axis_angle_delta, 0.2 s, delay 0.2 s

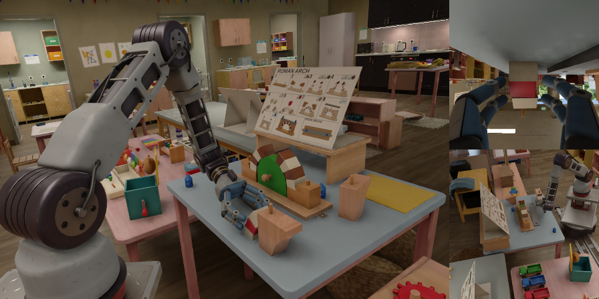R 563 -341 51, -77 -49 -41, 55 -84 -2, 60, tips 18 -37 146, 18 38 147, -18 38 146, -18 -38 147. Base. Camera -126 -319 472, 95 5 -31, 2 -100 -9

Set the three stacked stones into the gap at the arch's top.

position: -1.8 -1.2 -1.0; rotation: 0.94 0.33 0.00 0.5; gripper: 4.5; thumb: 0.0 0.8 0.0; index: 0.0 -0.7 0.0; middle: 0.0 -0.7 0.0; ring: 0.0 0.7 0.0
base: 0.0 0.0 0.0
